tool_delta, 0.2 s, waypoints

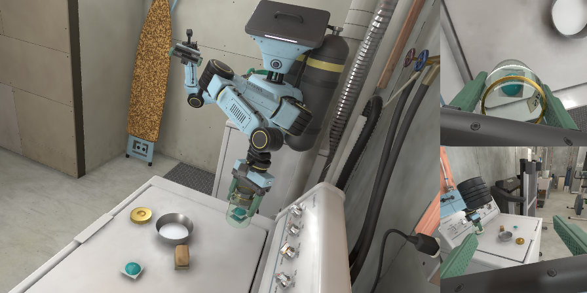R -116 180 1155, 1 7 -100, -98 -19 -2, 110. L 147 476 633, -14 98 -12, -66 -1 75, 74. Camera 1515, 8 43 90, 98 -18 0

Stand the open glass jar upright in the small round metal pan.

R500500500 L542528504499500504490
